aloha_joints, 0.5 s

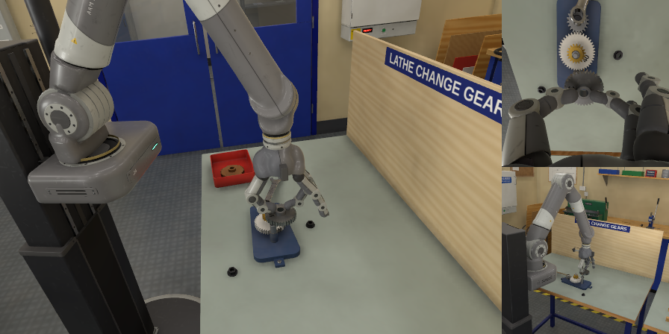R joints 0 26 -1 125 -8 33 -25, 494 -2 116, 1 0 -100, 97 26 1, 18, tips 0 -24 159, 30 96 176, 0 17 161, -30 95 176. Torso joints 860. Base. Camera 544 -642 619, -15 85 -51, 99 12 -9
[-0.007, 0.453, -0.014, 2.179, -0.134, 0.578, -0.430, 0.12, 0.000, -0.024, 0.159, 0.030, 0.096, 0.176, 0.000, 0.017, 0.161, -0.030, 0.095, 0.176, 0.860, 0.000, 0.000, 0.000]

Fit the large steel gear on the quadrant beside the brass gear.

[0.003, 0.434, -0.010, 2.232, -0.128, 0.548, -0.436, 0.02, 0.000, -0.010, 0.151, 0.030, 0.095, 0.176, 0.000, -0.004, 0.147, -0.030, 0.095, 0.177, 0.860, 0.000, 0.000, 0.000]
